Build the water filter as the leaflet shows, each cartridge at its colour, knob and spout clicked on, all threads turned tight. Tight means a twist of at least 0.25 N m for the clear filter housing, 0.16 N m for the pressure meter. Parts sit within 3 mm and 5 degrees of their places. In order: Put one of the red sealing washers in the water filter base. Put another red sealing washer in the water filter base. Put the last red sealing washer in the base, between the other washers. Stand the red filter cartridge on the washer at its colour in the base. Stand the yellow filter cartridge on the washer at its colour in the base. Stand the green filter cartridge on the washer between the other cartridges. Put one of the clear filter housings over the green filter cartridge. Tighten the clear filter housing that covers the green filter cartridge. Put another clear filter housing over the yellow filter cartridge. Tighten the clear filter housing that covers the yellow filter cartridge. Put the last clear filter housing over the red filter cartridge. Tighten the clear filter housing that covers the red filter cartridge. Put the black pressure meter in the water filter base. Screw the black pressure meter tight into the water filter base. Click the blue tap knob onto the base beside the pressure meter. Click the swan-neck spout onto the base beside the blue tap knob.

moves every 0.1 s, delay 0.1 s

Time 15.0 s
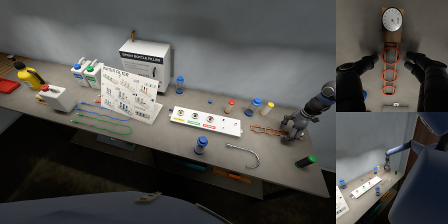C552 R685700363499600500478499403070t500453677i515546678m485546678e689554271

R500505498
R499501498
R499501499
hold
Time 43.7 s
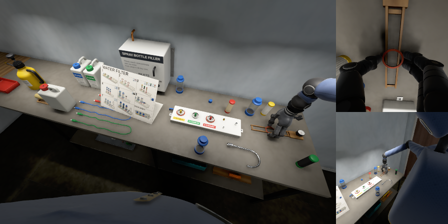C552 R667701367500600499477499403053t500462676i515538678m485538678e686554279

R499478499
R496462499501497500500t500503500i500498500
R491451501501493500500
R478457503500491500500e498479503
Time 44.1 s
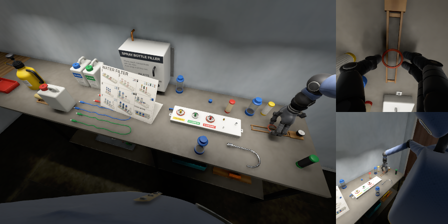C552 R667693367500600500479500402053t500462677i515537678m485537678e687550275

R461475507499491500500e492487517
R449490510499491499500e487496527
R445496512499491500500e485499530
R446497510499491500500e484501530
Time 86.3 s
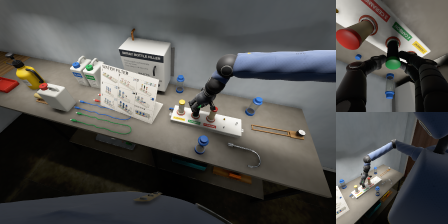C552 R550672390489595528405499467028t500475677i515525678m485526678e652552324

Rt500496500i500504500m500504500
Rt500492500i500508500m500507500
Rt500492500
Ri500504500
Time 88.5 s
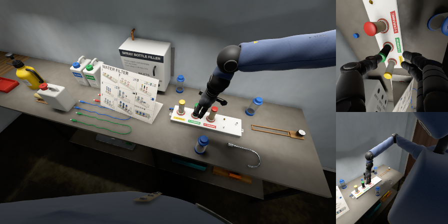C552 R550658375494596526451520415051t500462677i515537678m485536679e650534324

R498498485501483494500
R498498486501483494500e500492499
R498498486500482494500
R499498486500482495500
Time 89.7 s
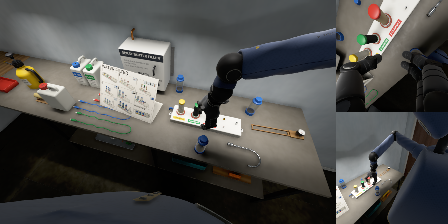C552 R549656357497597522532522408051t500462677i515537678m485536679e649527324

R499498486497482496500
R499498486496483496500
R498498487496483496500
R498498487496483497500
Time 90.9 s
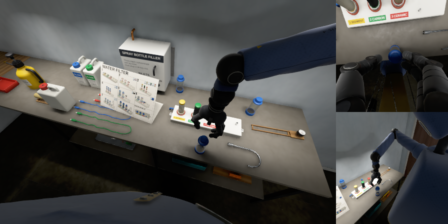C552 R549655339499600504592503460051t500462677i515537678m485536679e646520325

R499505489497485498500e497501503
R499510491498488499500e498506503
R499508494499493500500
hold
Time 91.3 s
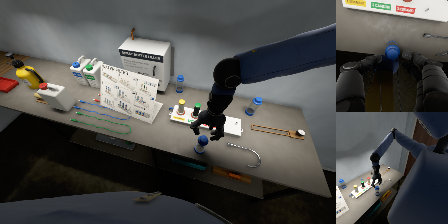C552 R549658335500600500598500480051t500462677i515537678m485536679e644521327

hold
hold
hold
hold
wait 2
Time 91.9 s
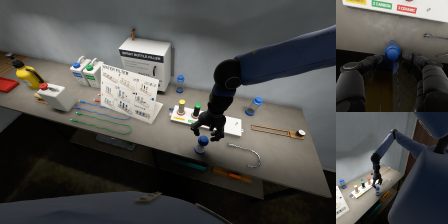C552 R549658335500600500598500480051t500462677i515537678m485536679e644522327

hold
R499507499
R499516499
R499518499
R499517499
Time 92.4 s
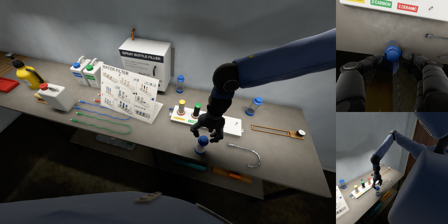C552 R550663335500600500598500480051t500462677i515537678m485536679e644525328

R499513499
R498509499
R498504499
hold
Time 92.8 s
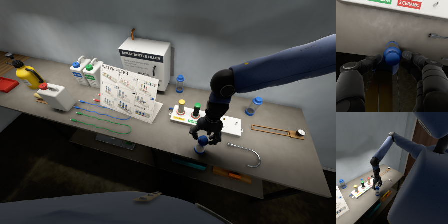C552 R549669334500600500598500480051t500462677i515537678m485536679e644531329

hold
Rt500509500i500492500m500491500
Rt500512500i500488500m500487500
Rt500512500i500488500m500488500
Rt500503499i500498499m500497499
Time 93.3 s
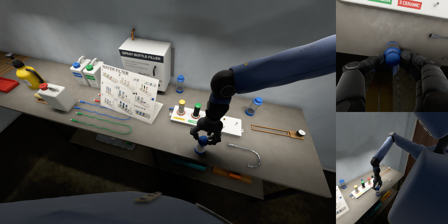C552 R549669334500600500598501480037t500470677i515530678m485529679e644531329

Rt500508497i500495498m500494497
Rt500516494i500489496m500488495
Rt500519493i500486496m500485495
hold
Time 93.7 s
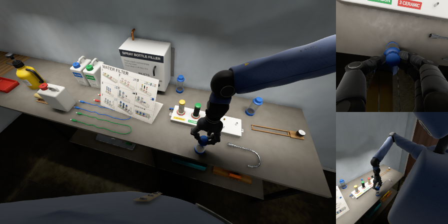C552 R549669334500600500598501480029t500474676i515527677m485525678e644531329

Ri500486496m500485496
hold
hold
R499484500m500485495e501486496
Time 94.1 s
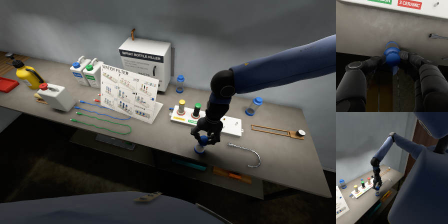C552 R549669334500600500598501480028t500475676i515526677m485525678e644531329

R499469503500498500500
R498459511500493500500
R498458519499489499500
R498464526499486499500
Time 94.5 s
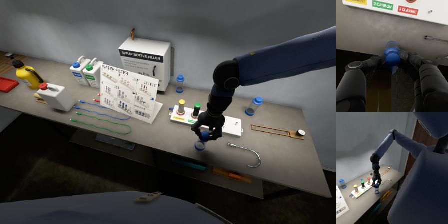C552 R549658337499600501599501485028t500475676i515526677m485525678e644521327

R498472530500483500500e498478494
R499476531500482500500e498481495
R499477532500482500500e496483497
R498478531500483500500
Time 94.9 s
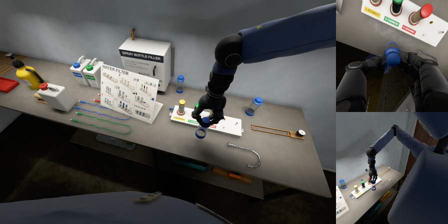C552 R549645350500600500600500510028t500475676i515526677m485525678e642510325

R498477531500483500500
R498478530501483500500
R498478531501482500500
R498478530500482499500
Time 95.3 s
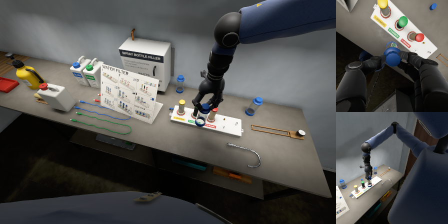C552 R549636364499600500593501535028t500475676i515526677m485525678e639504324

R499477531500483499500e487485502
R498478531501483500500e489484500
R498479530501483500500
R499483530501483500500
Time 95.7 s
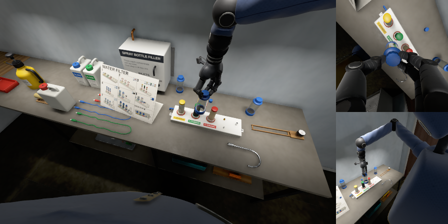C552 R549627378500600500581500559028t500475676i515526677m485525678e634496325

R498492528500484500500
R498507519500489499500
R498519509501495499500
R499515502501498500500
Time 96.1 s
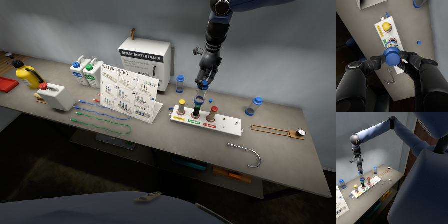C552 R549624389500600499565501576028t500475676i515526677m485525678e628494328

R499504499
hold
hold
hold
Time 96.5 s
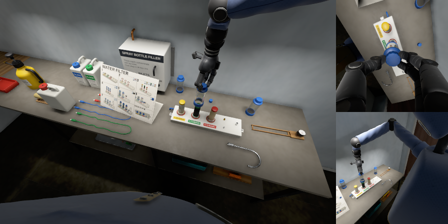C552 R549628390500600500564500577028t500475676i515526677m485525678e628497329

hold
hold
R499500499
hold
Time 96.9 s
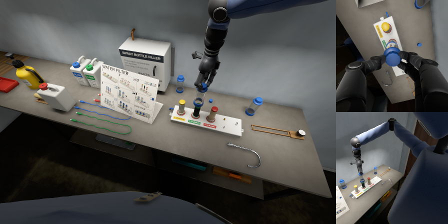C552 R549628390500600500564500577028t500475676i515526677m485525678e628497329

hold
R498498500
hold
hold
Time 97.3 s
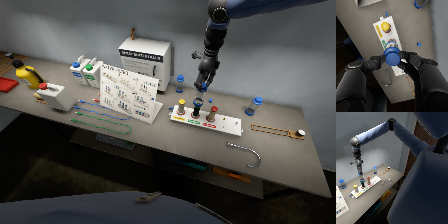C552 R549628390500600500564500577028t500475676i515526677m485525678e628497329

hold
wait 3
R499506498501500499500
R499515498502500498500
R499522498
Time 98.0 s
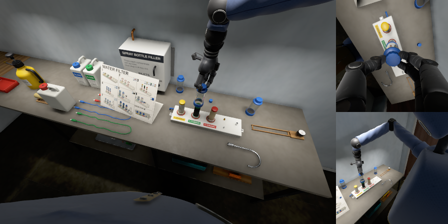C552 R549630390500600501564499577028t500475676i515526677m485525678e628498329

R499525499
R499532499
R499537499e497524511
R499538499
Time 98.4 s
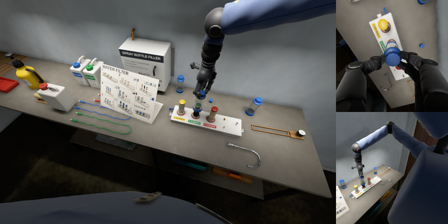C552 R549644390501600501564498577028t500475676i515526677m485525678e627505333

R499532499
R498518499501500500500
R498505499
R499498499
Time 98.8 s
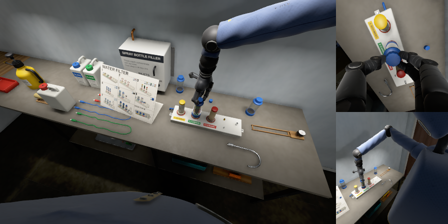C552 R549656390501600502564498577028t500475676i515526677m485525678e626513336

hold
hold
hold
hold
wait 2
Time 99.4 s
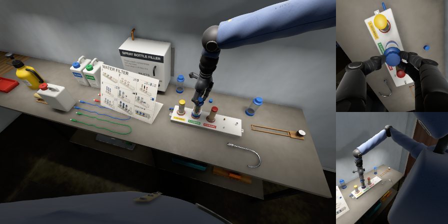C552 R549656390501600502564498577028t500475676i515526677m485525678e626514336

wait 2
R499501499
R498504499
R498505499
R499504500
R499502499499500501500
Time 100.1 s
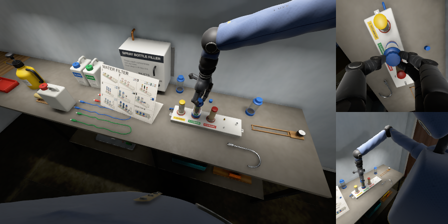C552 R549657390501600502564498577028t500475676i515526677m485525678e626515337

R499502499498503502500
R498502500498520501500
R498503500499539501500
R498503500500547501500
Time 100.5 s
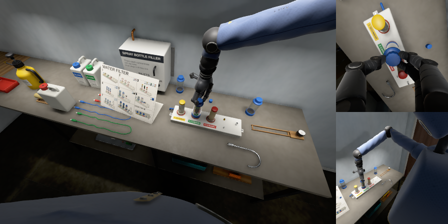C552 R549658390500600501568499573028t500475676i515526677m485525678e627517337

R498503500500549501500e508520500
R498503500500549501500
R498503500500549501500
R498503500500549501500
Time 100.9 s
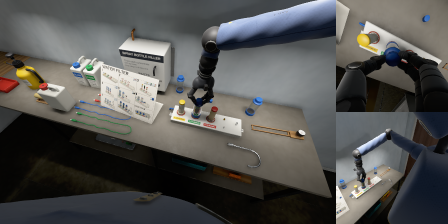C552 R549658391501600500600499503028t500475676i515526677m485525677e630524337

R499503500500549501500
R499503500500549501500e507520499
R499503500500549501500
R499503499501549501500
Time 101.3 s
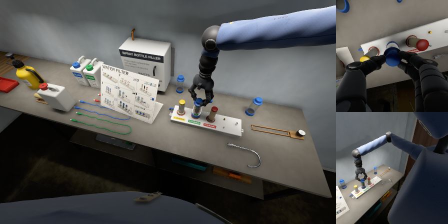C552 R549658391501600500576499435028t500475676i515526677m485525677e632531337

R500503499501549500500e507519498
R500503499501549500500
R500503499501549500500
R500503499501549500500e507515497
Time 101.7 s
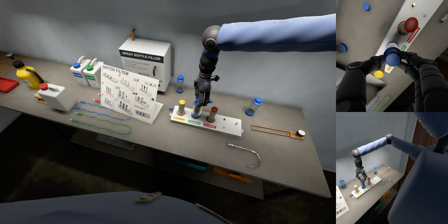C552 R549658391500600499513499401028t500474676i515526677m485525677e635538336

R500503498501548500500
R500503498501548500500
R500503498501549500500
R500503498500549500500e504514498
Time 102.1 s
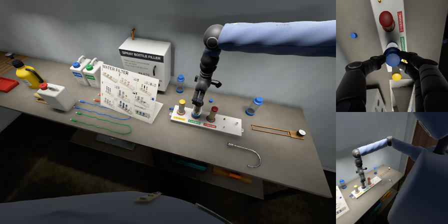C552 R550657391500600500444499417028t500474676i515525677m485525677e637543335

R500503498500549499500
R499503497500547499500
R499503497500545499500e501507500
R499503497500545499500
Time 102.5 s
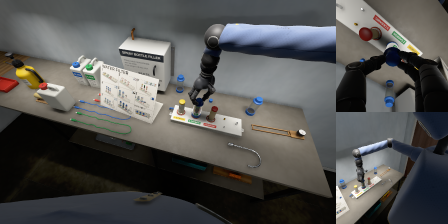C552 R550657391499600500403499476028t500474676i515525677m485525677e638548335

R499503497500545499500e499497501
R499503497500545499500
R498503497500545499500
R498503497500545500500
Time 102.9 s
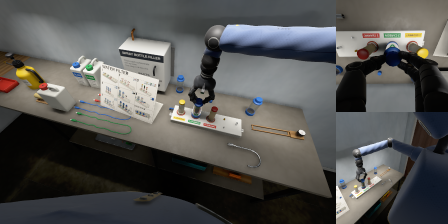C552 R550658391499600500406499534028t500474676i515526677m485525677e638548334

R498503497499545500500
R498503497499545499500e496491504
R498503498499545499500
R497503498499547500500e499506501
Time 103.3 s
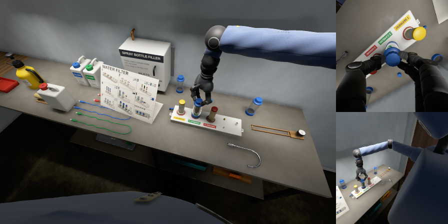C552 R550658390499600501455499589028t500474676i515526677m485525677e638549334

R498503498499539500500t500510497i500492498m500492498
R498503498499520500500t500501500i500499500m500499500
Rt500499500i500501500m500501500
Rt500498500i500503500m500503500
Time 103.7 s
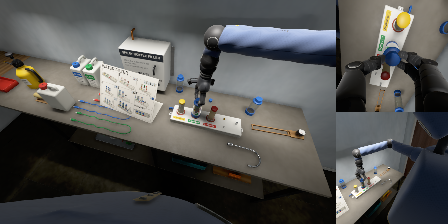C552 R550658390500600501504499600029t500474676i515526677m485525677e639550334

Rt500497500i500504500m500504500
Rt500495500i500505500m500506501
Rt500495500i500505500m500507501
Ri500503501m500507502
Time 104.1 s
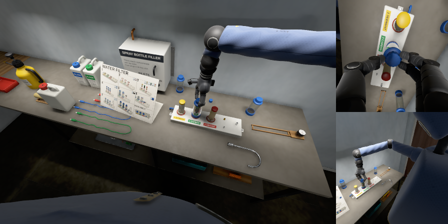C552 R549658390500600500506500600036t500470676i515530677m485528677e639551334

Rm500506502
Rm500501500
Ri500499500m500499500
Rm500498500
hold
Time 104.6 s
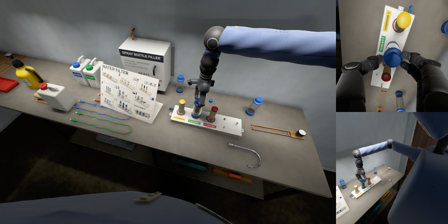C552 R549659390500600500506500600044t500466676i515533678m485533678e638551334

Rm500499500
R499499499500498500500
R499499499500483500500
R500499499500464499500
R500498500500455499500e498488502
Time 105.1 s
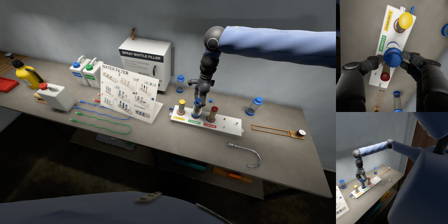C552 R549659390500600500495500600043t500466676i515533678m485533678e638551334

R499498500500454500500
R500498500500453500500
R500499500500453500500e500490500
R500499500500454500500
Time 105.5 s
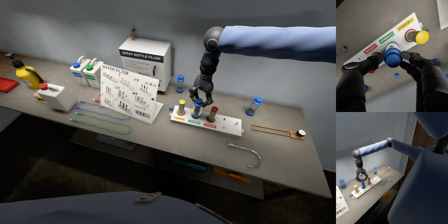C552 R550659390500600500432500573043t500466676i515533678m485533678e638546335

R499499501500453500500e498488501
R499498501500453500500
R498498501500453500500
R498499500500452500500e495489502
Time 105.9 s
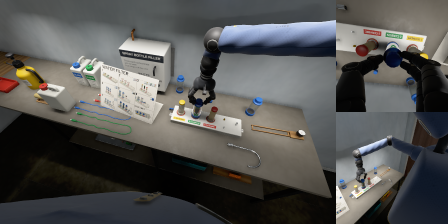C552 R550659391500600500401500511043t500466676i515533678m485533678e637541335

R498499500500451500500
R498498500500451500500
R498498500500451500500e493484502
R498498500500451500500
